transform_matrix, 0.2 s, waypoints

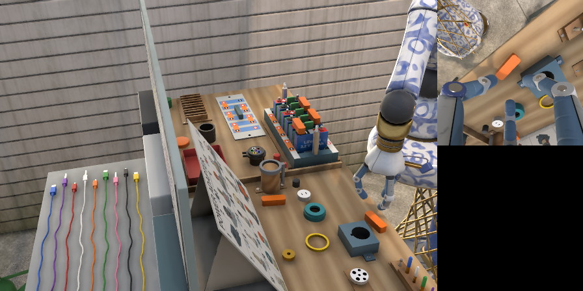R 353 298 92, 6 2 -100, 91 41 6, 44, tips 0 -30 146, 26 15 146, -26 15 146. Base. Camera 858 1107 838, -12 -83 -54, -98 17 -5
matrix: -0.409 0.911 0.058 0.353 0.913 0.408 0.018 0.298 -0.007 0.061 -0.998 0.092; gripper: 0.044; thumb: 0.000 -0.030 0.146; index: 0.026 0.015 0.146; middle: -0.026 0.015 0.146
base: 0.000 0.000 0.000

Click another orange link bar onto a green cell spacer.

matrix: -0.252 0.965 0.067 0.354 0.968 0.252 0.019 0.297 0.001 0.070 -0.998 0.081
